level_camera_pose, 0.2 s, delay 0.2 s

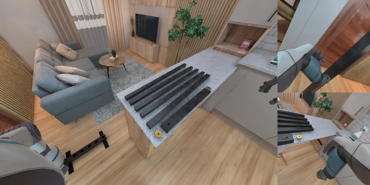R 744 392 357, 0 100 0, 34 0 94, 75, tips 22 10 153, 30 105 155, 6 106 155. L -802 933 119, -66 34 67, 71 0 70, 54, tips 21 -21 154, 30 -95 154, 5 -95 154. Base. Head 20 46. Camera 1392, 0 72 69, 100 0 0
R686598339500600500534500594075t500500500i500500500m500500500 L299733280434534567571500570054t500500500i500500500m500500500 B500500500 E500500

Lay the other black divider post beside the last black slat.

R686598339500600500534500594074t500501500 L294737287437512577577499564054
